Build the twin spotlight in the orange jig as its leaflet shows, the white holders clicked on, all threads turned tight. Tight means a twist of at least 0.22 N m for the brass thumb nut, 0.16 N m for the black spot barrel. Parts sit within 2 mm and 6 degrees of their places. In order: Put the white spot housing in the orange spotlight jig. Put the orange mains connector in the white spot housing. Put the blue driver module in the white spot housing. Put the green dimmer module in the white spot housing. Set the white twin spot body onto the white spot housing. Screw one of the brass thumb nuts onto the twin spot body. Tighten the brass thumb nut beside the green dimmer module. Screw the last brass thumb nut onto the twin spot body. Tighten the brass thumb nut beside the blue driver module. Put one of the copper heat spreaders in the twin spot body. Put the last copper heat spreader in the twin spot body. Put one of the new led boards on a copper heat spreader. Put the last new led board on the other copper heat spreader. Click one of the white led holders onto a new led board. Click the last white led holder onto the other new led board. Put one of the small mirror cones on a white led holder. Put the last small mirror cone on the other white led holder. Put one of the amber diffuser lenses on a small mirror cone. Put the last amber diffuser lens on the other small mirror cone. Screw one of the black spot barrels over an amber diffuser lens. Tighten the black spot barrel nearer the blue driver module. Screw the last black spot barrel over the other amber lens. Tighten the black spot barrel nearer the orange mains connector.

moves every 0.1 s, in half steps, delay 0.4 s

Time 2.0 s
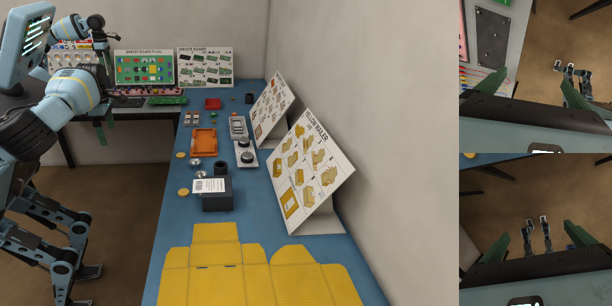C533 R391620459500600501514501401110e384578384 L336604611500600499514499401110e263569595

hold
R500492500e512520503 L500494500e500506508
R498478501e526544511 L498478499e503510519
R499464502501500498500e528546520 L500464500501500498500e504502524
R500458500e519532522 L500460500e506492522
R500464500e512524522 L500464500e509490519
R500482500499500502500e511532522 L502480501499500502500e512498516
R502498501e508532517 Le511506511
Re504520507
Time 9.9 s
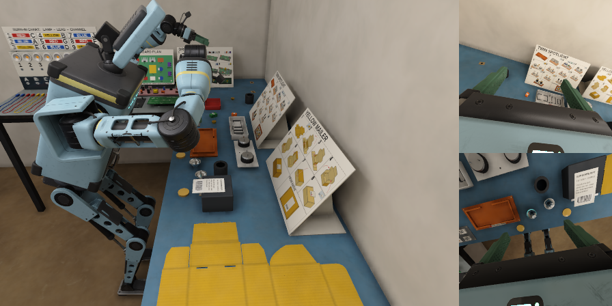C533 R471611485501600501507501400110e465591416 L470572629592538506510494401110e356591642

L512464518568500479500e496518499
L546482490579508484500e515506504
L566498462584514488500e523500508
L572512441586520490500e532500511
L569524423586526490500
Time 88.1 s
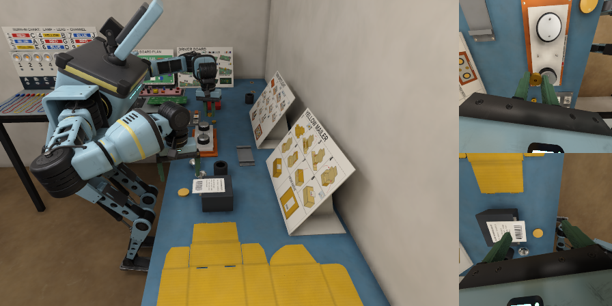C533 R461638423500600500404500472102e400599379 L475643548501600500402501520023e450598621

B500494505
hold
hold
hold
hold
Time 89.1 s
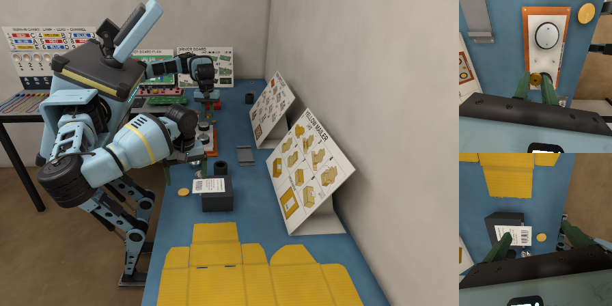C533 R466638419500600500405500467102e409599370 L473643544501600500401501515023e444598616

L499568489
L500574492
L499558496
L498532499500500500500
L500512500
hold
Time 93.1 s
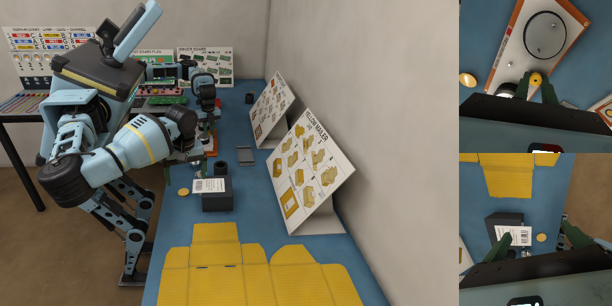C533 R466638419500600500405500467102e409599370 L473666543500600499596501529023e444606615

L501502498500614500500
L500502500500614500500
L500502500500614500500e501494498
L500502500500614500500
L500502500500614500500
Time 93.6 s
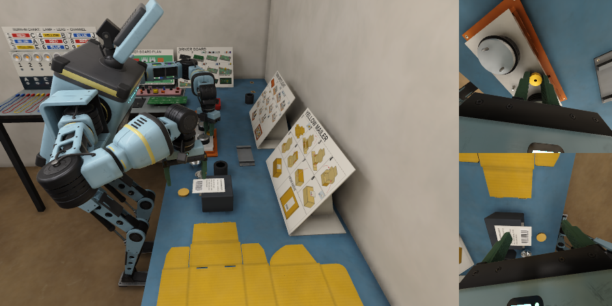C533 R466638419500600500405500467102e409599370 L473666543499600499572500430023e444605615

L500502500500614500500
L500502500500616500500
L500502500500606500500
L500502500500566500500e500494500
L500502500500526500500
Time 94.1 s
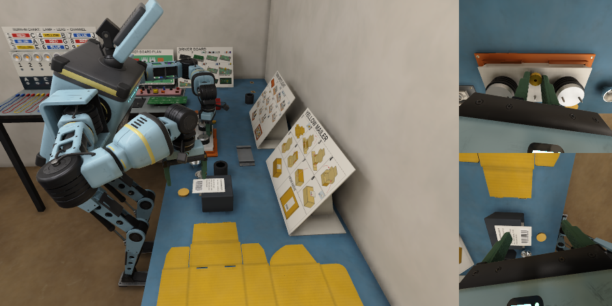C533 R466638419500600500405500467102e409599370 L473666543498600499474499403023e444604614

hold
hold
L500502500500498500510
L500502500500498500508
hold
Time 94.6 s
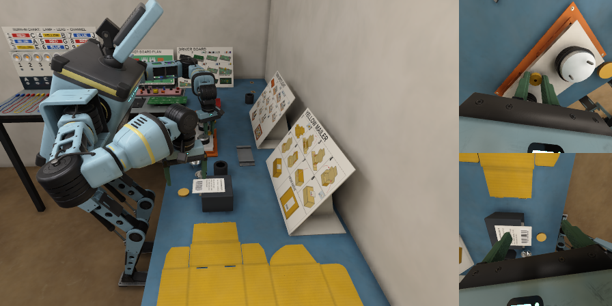C533 R466638419500600500405500467102e409599370 L473666543498600500416498445023e444603614

hold
L500500500500492500500
L500500500500454500500
L500498500500412500500
L500498500500392500500
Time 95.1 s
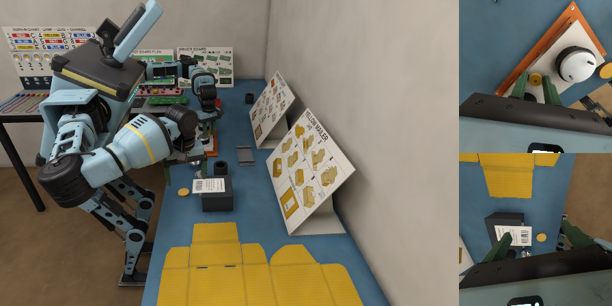C533 R466638419500600500405500467102e409599370 L473666543498600500417498445031e445604614

L500500500500386500500e500498500
L500502500500386500500
L500500500500386500500
L500500500500386500500
L500500500500388500500
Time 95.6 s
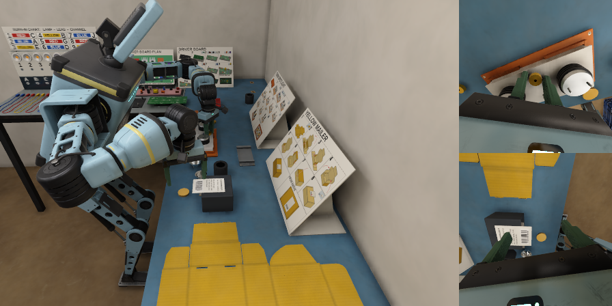C533 R466638419500600500405500467102e409599370 L473666543498600499457499410031e444604614

L500500500500388500500e500498500
L500500500500386500500
L500498500500388500500
L500500500500388500500
L502500501501388498500
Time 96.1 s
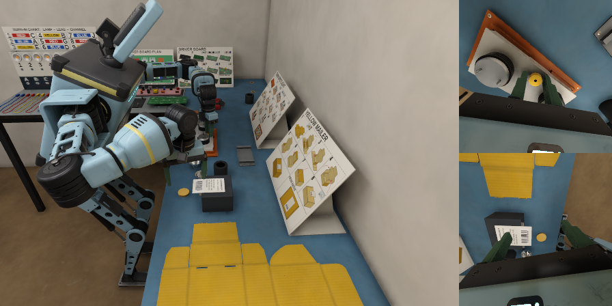C533 R466638419500600500405500467102e409599370 L473666543499600499558500418031e444605614

L500500500500386500500e500500500
L500500500500386500500
L500500500500386500500
L500500500500388500500
L500500500500388500500e500502500
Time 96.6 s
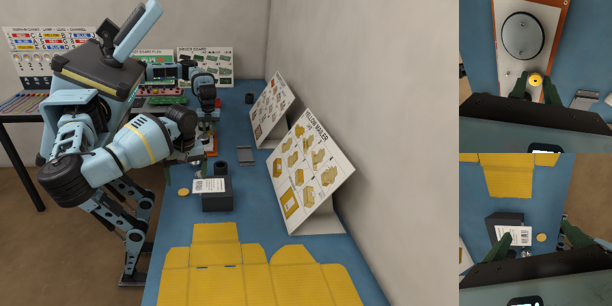C533 R466638419500600500405500467102e409599370 L474666543499600499599501510031e444606615

L500500500500386500500
L498500499500386500500
L498500499500386500500e500504500
L500500500500386500500
L500500500500388500500
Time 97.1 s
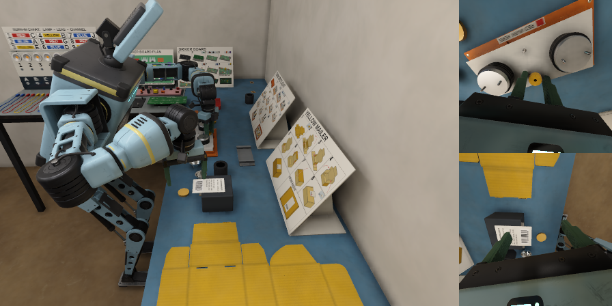C533 R466638419500600500405500467102e409599370 L474666543499600500540501592031e444607614

L500500500500388500500e501502498
L500500500500386500500
L500500500500394500469
L500500500500434500500
L500500500500476500500
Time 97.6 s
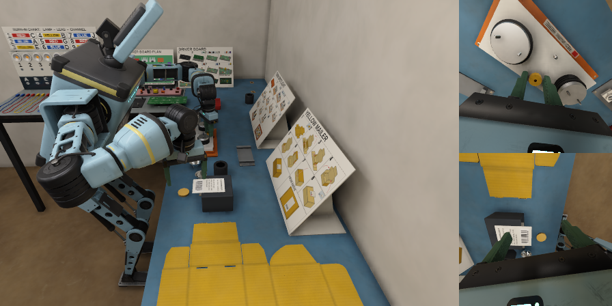C533 R466638419500600500405500467102e409599370 L473666543499600500440500580031e444609614

hold
L500500500500508500500
L500500500500548500500
L500500500500590500500
L500500500500608500500e502488499
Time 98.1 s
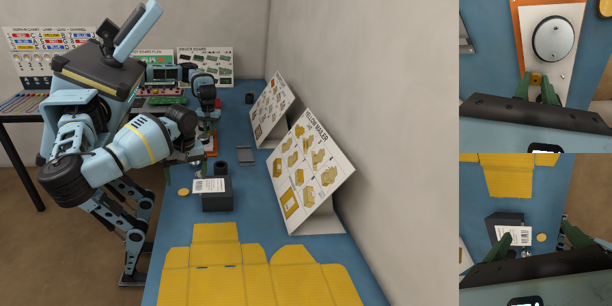C533 R466638419500600500405500467102e409599370 L473666543499600500402499520023e444610614

L502500501500612500500
L502500501502612501500
L502500501502614501500
L500500500500614500500
L500500500500614500500
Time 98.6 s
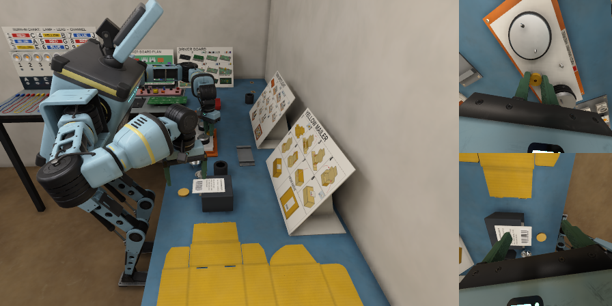C533 R466638419500600500405500467102e409599370 L473666543499600500427499568022e444609614

L500500500500614500500e500490500
L500500500500612500500
L500500500500612500500
L500500500500614500500
L500500500500612500500
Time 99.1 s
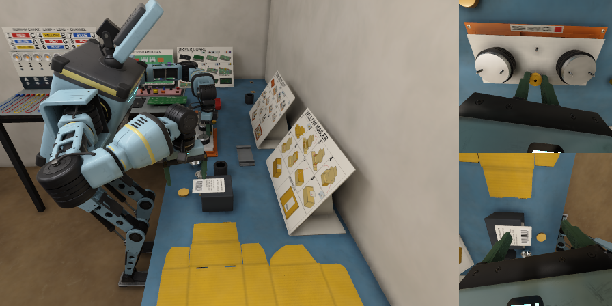C533 R466638419500600500405500467102e409599370 L473666543499600500524500597022e444608614

L500500500500614500500
L500500500500612500500e503488497
L500500500500612500500
L500500500500614500500
L500500500500614500500
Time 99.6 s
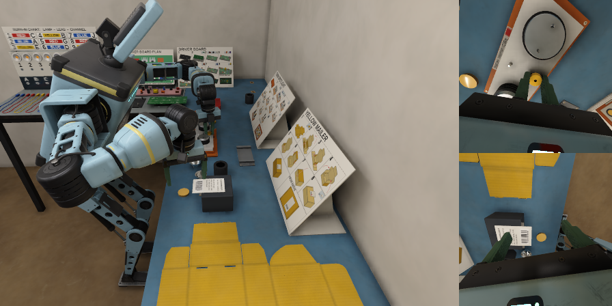C533 R466638419500600500405500467102e409599370 L474666543499600499596501527022e444606615

L500500500500614500500
L500500500500612500500
L498500499500612500500
L498500499500612500500
L500500500500614500500e500490500
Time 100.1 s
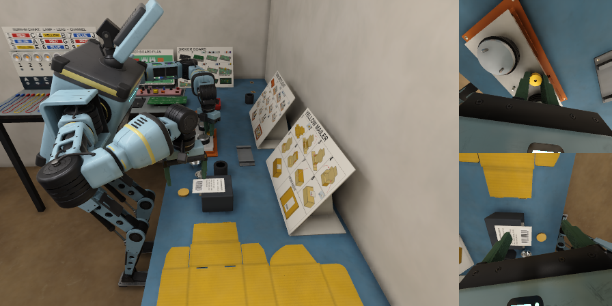C533 R466638419500600500405500467102e409599370 L474666543499600499571500430022e444605615

L500500500500614500500
L500500500500612500500
L500500500500604500500
L500500500500566500500
L500500500500524500500
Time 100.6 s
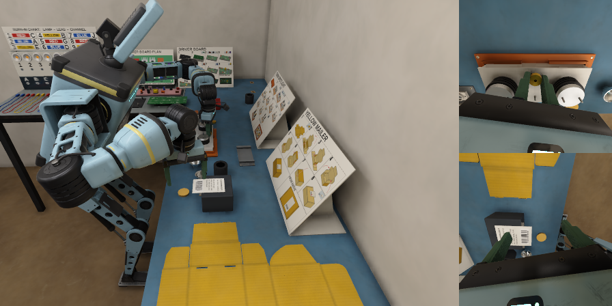C533 R466638419500600500405500467102e409599370 L474666543498600499474499403022e444604614

L500500500500504500500
hold
L500500500500500500510
L500500500500500500509
hold
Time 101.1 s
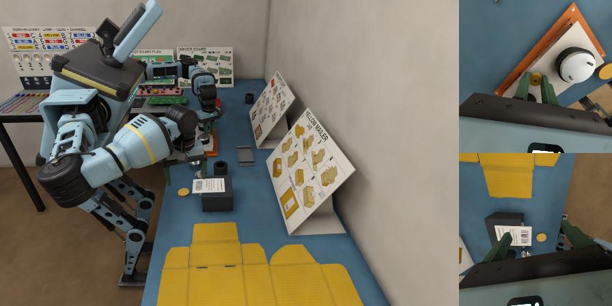C533 R466638419500600500405500467102e409599370 L473666543498600499417498444022e444604614

hold
L500500500500492500500
L500500500500452500500
L500500500500410500500
L500500500500390500500e499498502
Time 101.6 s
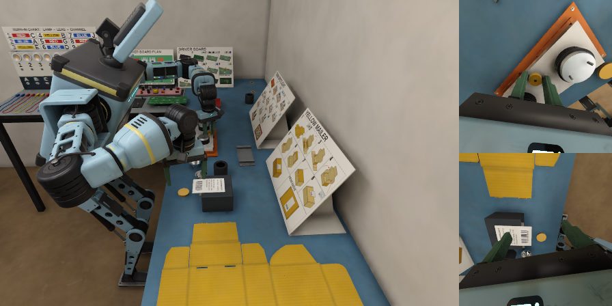C533 R466638419500600500405500467102e409599370 L473666543498600499417498444031e444604614

L499500502500388500500
L500500500500388500500
L500500500500386500500
L500500500500386500500e500500500
L500500500500386500500
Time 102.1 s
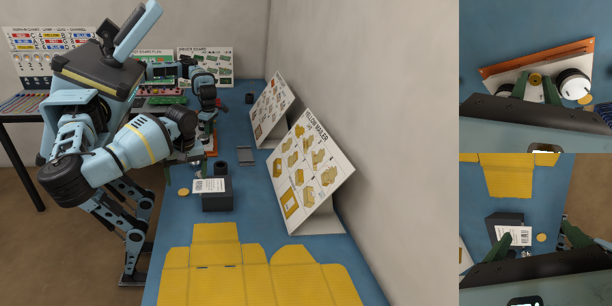C533 R466638419500600500405500467102e409599370 L473666543498600499468499405031e444604614

L500500500500386500500
L500500500500388500500
L500500500500388500500e500500500
L500500500500386500500
L500500500500386500500
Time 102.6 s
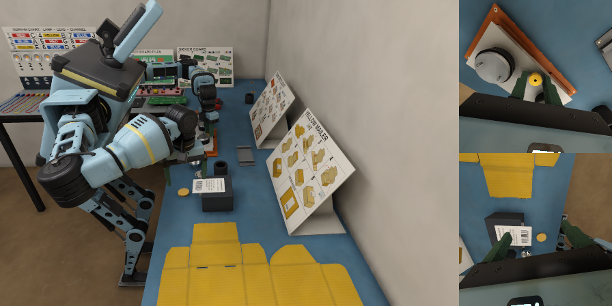C533 R466638419500600500405500467102e409599370 L474666543499600499567500426031e444605614

L500500500500386500500
L500500500501386498500e500500500
L500500500501386498500
L500500500500388500500
L500500500500388500500
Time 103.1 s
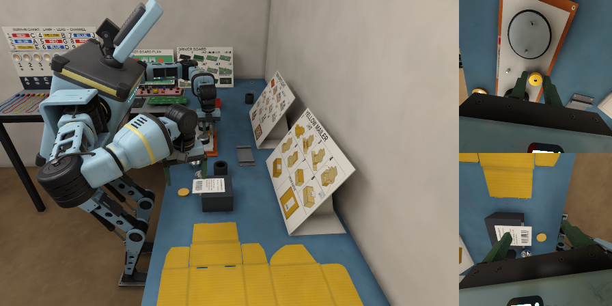C533 R466638419500600500405500467102e409599370 L473666543499600499598501522031e444606614

L500500500500388500500e500502500
L500500500500388500500
L500500500500388500500
L498500499500388500500e500502500
L500500500500386500500
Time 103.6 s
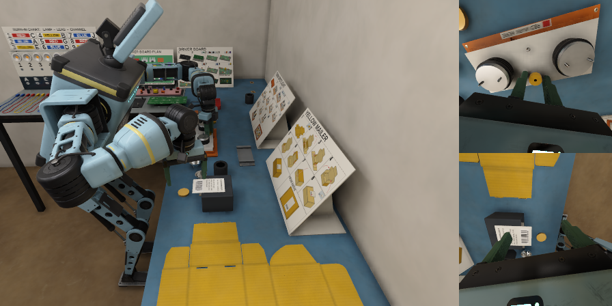C533 R466638419500600500405500467102e409599370 L474666543499600500529500596031e444607614

L500500500500386500500
L500502500500386500500
L500500500500396500469e500502500
L500500500500434500500
L500500500500476500500
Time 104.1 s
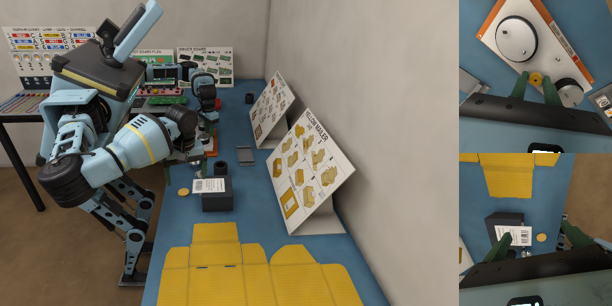C533 R466638419500600500405500467102e409599370 L473666543499600500431499572031e444608614

hold
L500500500500508500500
L500500500500548500500
L500500500500590500500
L500500500500610500500
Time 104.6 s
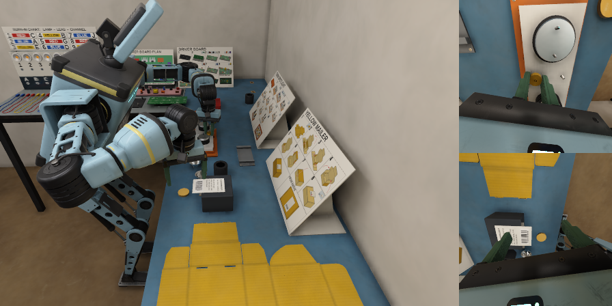C533 R466638419500600500405500467102e409599370 L473666543499600500402499519022e444609614

L500500500500612500500
L500500500500614500500
L500500500500614500500e502486499
L500500500500612500500
L500500500500612500500
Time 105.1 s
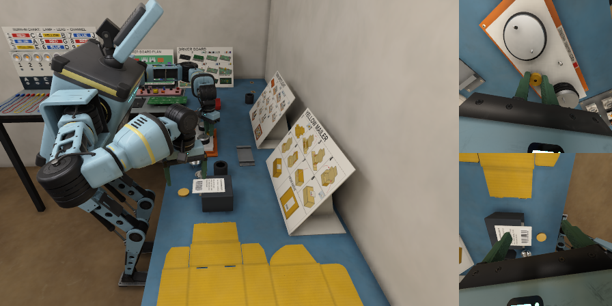C533 R466638419500600500405500467102e409599370 L473666543499600500434499575022e444609614

L500500500500614500500
L500500500500614500500
L500500500500612500500
L500500500500612500500
L500500500500614500500e501490498
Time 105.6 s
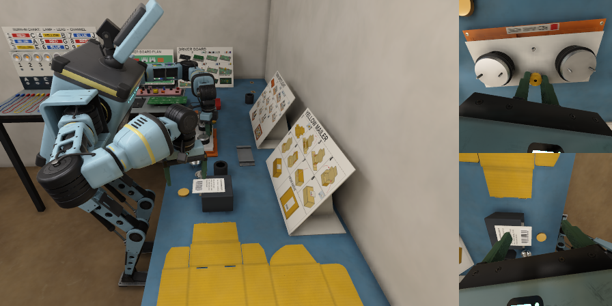C533 R466638419500600500405500467102e409599370 L473666543499600500533501594022e444607614

L500500500500614500500
L500500500500614500500
L500500500500614500500
L500500500500612500500
L500500500500612500500
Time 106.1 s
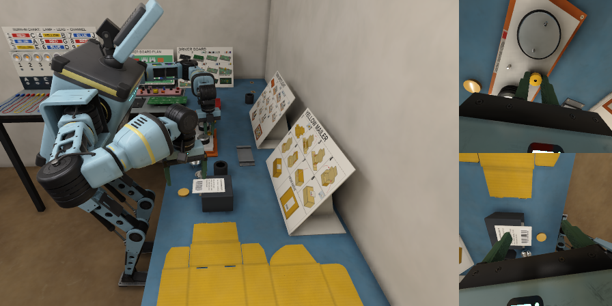C533 R466638419500600500405500467102e409599370 L473666543499600499598501517022e444606615

L500500500500612500500
L500500500500614500500e503490497
L500500500500614500500
L500500500500614500500
L500500500500612500500
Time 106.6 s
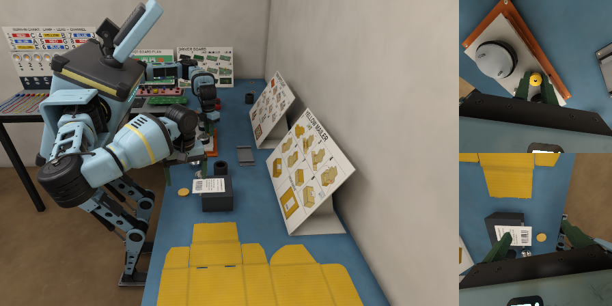C533 R466638419500600500405500467102e409599370 L474666543499600499563500423022e444605615

L500500500500612500500
L500500500500612500500
L500500500500606500500e500492500
L500500500500566500500
L500500500500524500500
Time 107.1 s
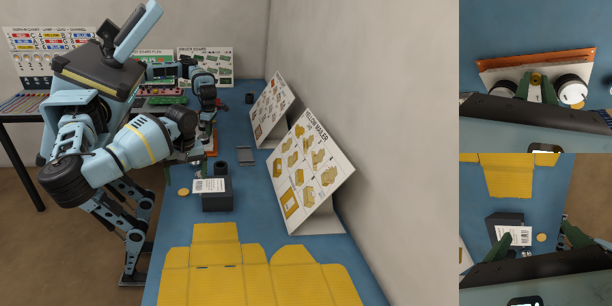C533 R466638419500600500405500467102e409599370 L474666543498600499464499407022e444604614

hold
hold
L500500500500500500510
L500500500500500500509
hold
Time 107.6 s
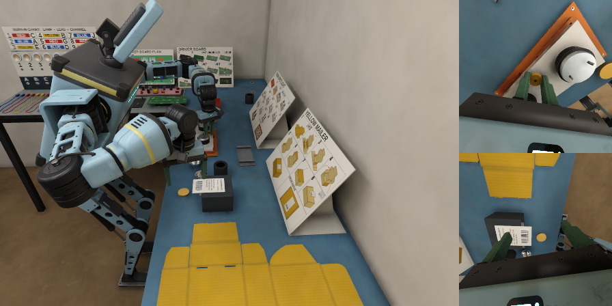C533 R466638419500600500405500467102e409599370 L473666543498600500417498445022e445603614

hold
L500500500500492500500
L500500500500452500500
L500500500500412500500
L500500500500392500500
L500500500500386500500e499498502
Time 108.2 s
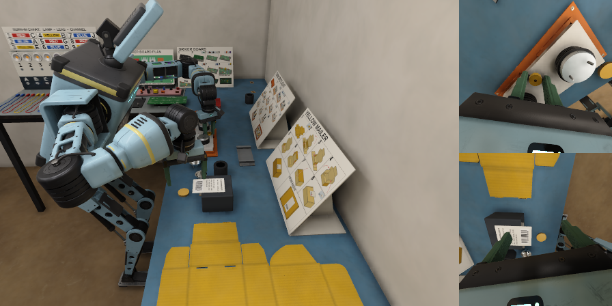C533 R466638419500600500405500467102e409599370 L473666543498600500416498445031e445603614

L500500500500386500500
L500498500500388500500
L500500500500388500500
L500500500500388500500
L500500500500386500500e500500500
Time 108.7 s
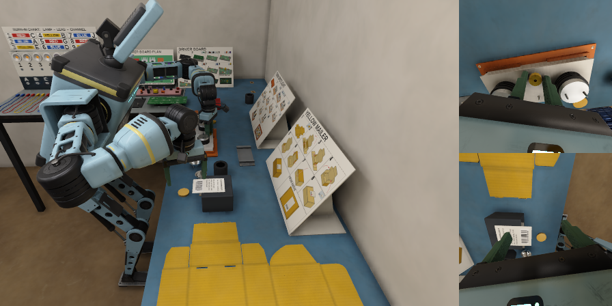C533 R466638419500600500405500467102e409599370 L473666543498600499478499402031e444604614

L500500500501386498500
L500500500501388498500
L500500500500388500500
L500500500500386500500e500500500
L500500500500386500500
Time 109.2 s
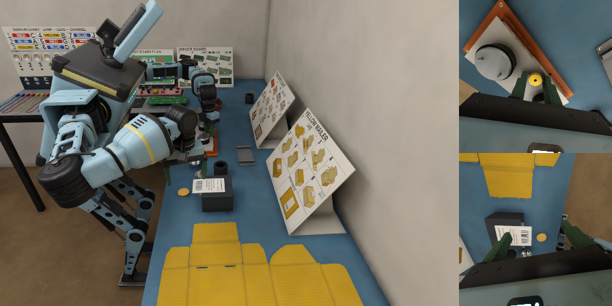C533 R466638419500600500405500467102e409599370 L474666543499600499574500433031e444605614

L500500500500386500500
L500500500500388500500
L500500500501388498500
L500500500501388498500e500500500
L498500499500386500500
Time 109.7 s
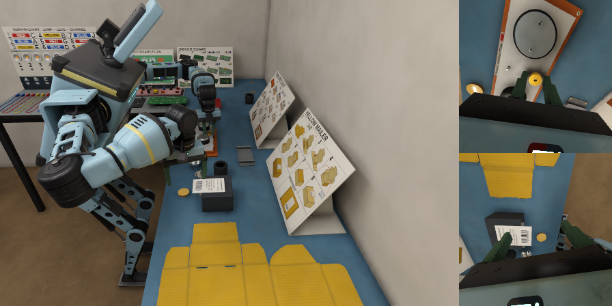C533 R466638419500600500405500467102e409599370 L474666543499600500595501532031e444606614

L500500500500386500500
L500502500500386500500
L500500500500386500500e500500500
L500500500500388500500
L500500500500388500500
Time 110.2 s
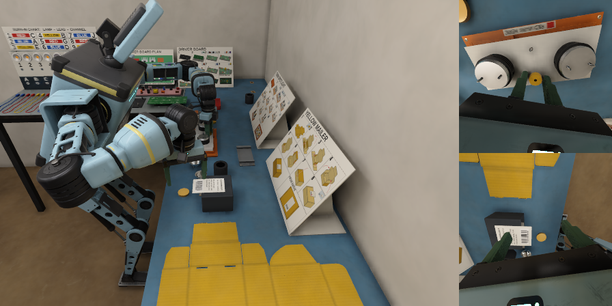C533 R466638419500600500405500467102e409599370 L473666543499600500520500598031e444607614

L500500500500386500500
L500500500500394500469
L500500500500434500500e500498500
L500500500500476500500
hold
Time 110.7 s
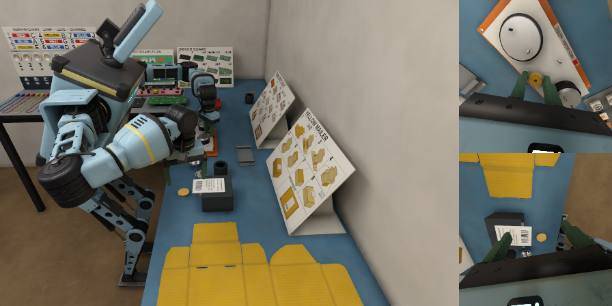C533 R466638419500600500405500467102e409599370 L473666543498600500424499565031e444609614

L499500502500508500500
L499500502500548500500
L500500500500590500500
L500500500500608500500
L500500500500612500500
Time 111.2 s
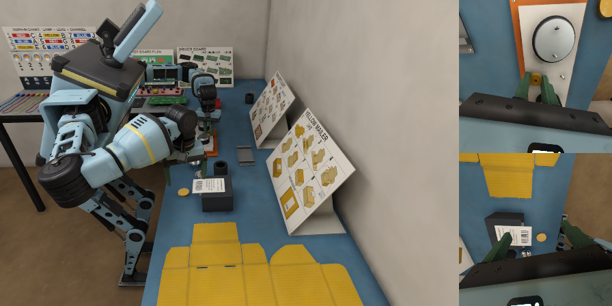C533 R466638419500600500405500467102e409599370 L473666543498600500402498520022e444609614

L500500500500614500500
L502500501500614500500e502486499
L502500501500614500500
L500500500500614500500
L500500500500614500500
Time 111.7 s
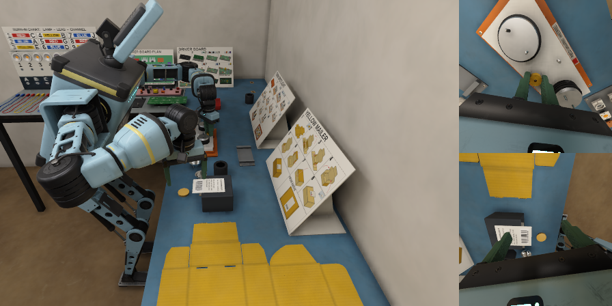C533 R466638419500600500405500467102e409599370 L473666543499600500442499582022e444609614

L500500500500614500500
L501500498500612500500
L501500498500612500500
L501500498500612500500e500490500
L500500500500614500500
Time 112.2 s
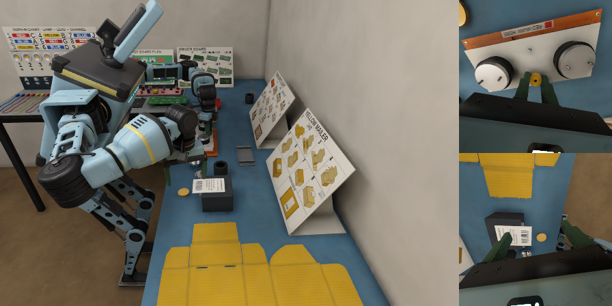C533 R466638419500600500405500467102e409599370 L473666543499600500544500590022e444607614

L500500500500614500500
L500500500500614500500
L498500499500612500500
L498500499500612500500
L498500499500614500500
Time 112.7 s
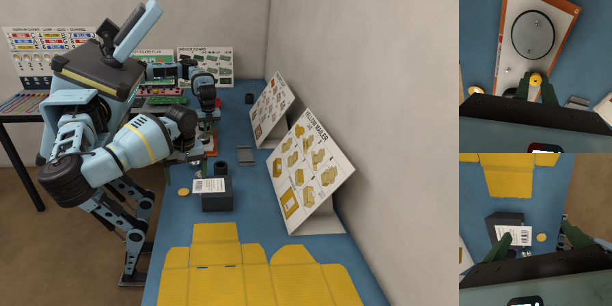C533 R466638419500600500405500467102e409599370 L474666543500600499600501507022e444605614

L500500500500612500500e503490497
L500500500500614500500
L500500500500614500500
L500500500500614500500
L500500500500614500500
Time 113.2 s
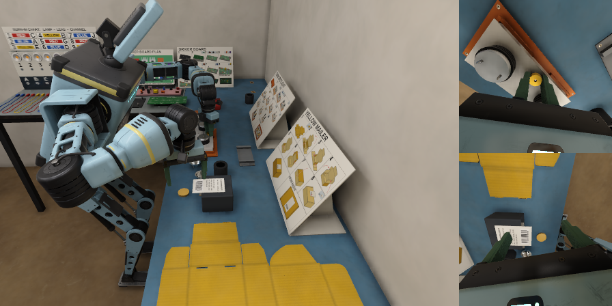C533 R466638419500600500405500467102e409599370 L474666543499600499555500416022e444605615

L500500500500612500500
L500500500500604500500
L500500500500566500500e501492498
L499500502500524500500
hold
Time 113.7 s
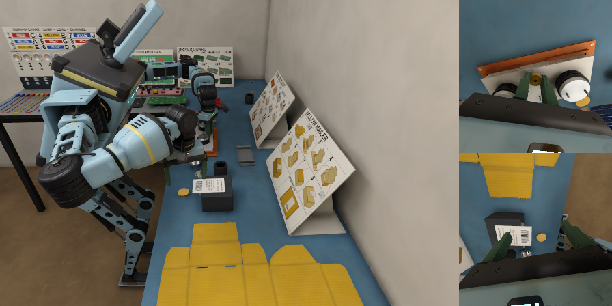C533 R466638419500600500405500467102e409599370 L473666543499600499453498412022e444604614

hold
L500500500500500500510
L500500500500500500509
hold
hold
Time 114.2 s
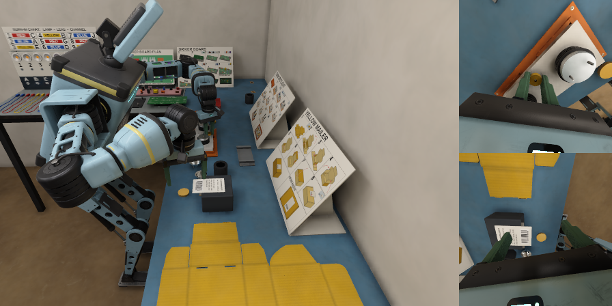C533 R466638419500600500405500467102e409599370 L473666543498600499416498445022e444603614

L500500500500492500500
L500500500500452500500
L500500500500410500500
L500500500500390500500
L500500500500388500500e500498500
